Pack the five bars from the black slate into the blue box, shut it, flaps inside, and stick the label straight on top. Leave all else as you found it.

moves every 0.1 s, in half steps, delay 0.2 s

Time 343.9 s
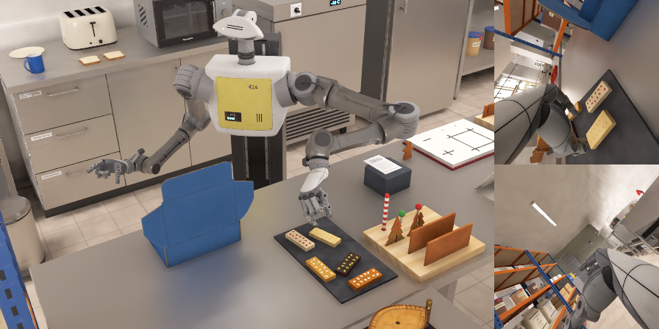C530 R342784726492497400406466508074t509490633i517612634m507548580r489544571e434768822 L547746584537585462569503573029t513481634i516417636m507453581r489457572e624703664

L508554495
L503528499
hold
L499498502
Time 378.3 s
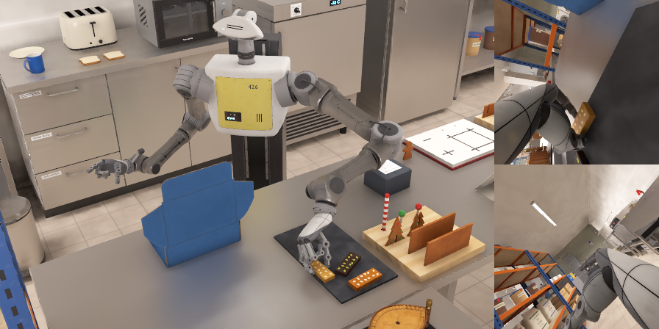C530 R342784726492497400406466508074t509490633i517612634m507548580r489544571e434768822 L542759546527581448587503549019t515473634i516424636m507453580r489456571e608714649

L501492503t501480495i502518495r500500497
L498466503t502479494i503519495m500500496r500500497
L496436507t502479494m500500497r500500497
L494412513t502479495m500500497r500500497
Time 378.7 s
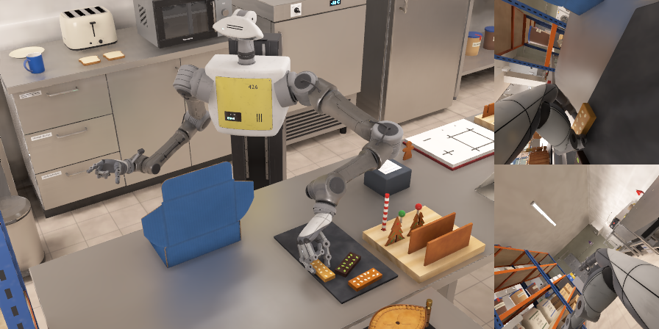C530 R342784726492497400406466508074t509490633i517612634m507548580r489544571e434768822 L542759546527581448587503549017t515474634i516427635m507453577r489456569e608714649

L492404516t501480495m500500497r500500497
L494438513t501481495m500500497r500499497
L499478506t501481495m500500497r500499497
Lt501481495m500500497r500499497
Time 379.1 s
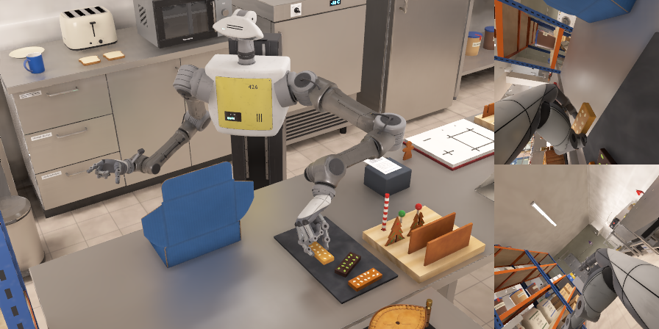C530 R342784726492497400406466508074t509490633i517612634m507548580r489544571e434768822 L541742548527581447587503549017t515473634i517426635m507453573r489456565e610705649

Lt501480495m500499498r500499498
Lt501480495m500499498r500499498
Lt501480495m500499499r500499499
Lt501480495m500499499r500499499
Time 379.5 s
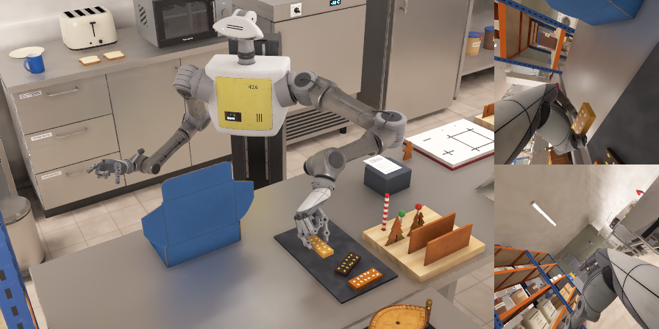C530 R342784726492497400406466508074t509490633i517612634m507548580r489544571e434768822 L540740549527581448587503549017t515473634i517427635m507452569r489455561e610704649

Lt501480495
Lt501480494
L499498502t501480494
Lt501480494
Lt501481495
Lt501481495
Lt501481495
Lt501481495
Lt501481495
Lt501481495
Lt501481495
Lt501481495
Lt501481495
Lt501481495
Lt501481495
Lt501481495
Lt501481495
Lt501481495
Lt501481495
Lt501481495
Lt501481495
L487494529502500501500t501481495
L470490568507500504500t501481495e516488512
L461488591510500503500t502481495e518482513
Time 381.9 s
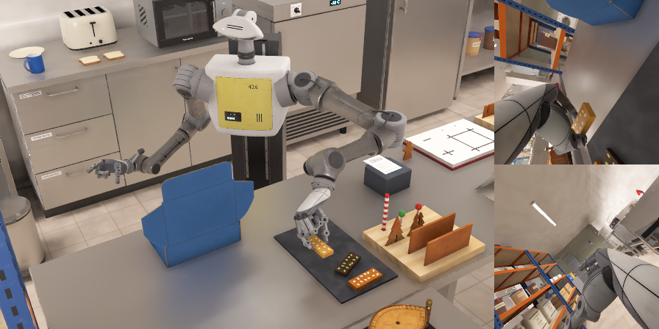C530 R342784726492497400406466508074t509490633i517612634m507548580r489544571e434768822 L540740549527581448587503549018t515473634i517426635m507452568r489454560e610704649

L456486595510500503500t502481495e513490510
L457488593510502503500t502481495e509494508
L457490593510502503500t502481495e509492508
L457488593511500505500t502481495
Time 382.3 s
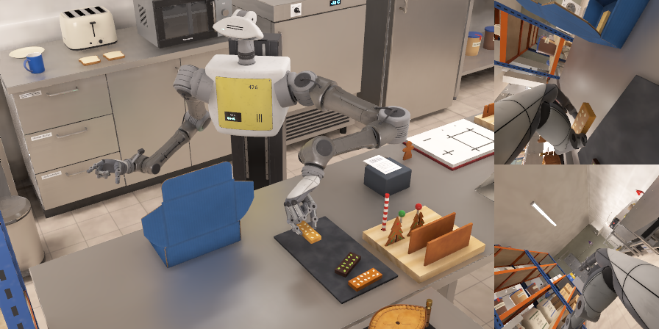C530 R342784726492497400406466508074t509490633i517612634m507548580r489544571e434768822 L532738566525584452587503549018t515473634i517426635m507452568r489454560e614702652

L456488595511500505500t502481495
L454488594511500505500t502481495
L456488592510502503500t502481495
L454488587510502503500t502481495
